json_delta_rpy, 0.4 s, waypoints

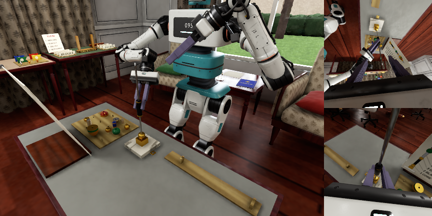R 509 6 221, 60 32 -73, 47 -88 0, 23. L 443 150 451, 25 -68 -69, 94 34 0, 80. Camera 966 573 604, -64 -60 -48, -68 73 -1

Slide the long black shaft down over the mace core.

{"right": {"position": {"x": -0.6, "y": -0.7, "z": -85.8}, "rotation": {"roll": 0.1, "pitch": 0.0, "yaw": 0.0}, "grip": 0.00}, "left": {"position": {"x": 0.0, "y": -0.1, "z": 0.0}}}
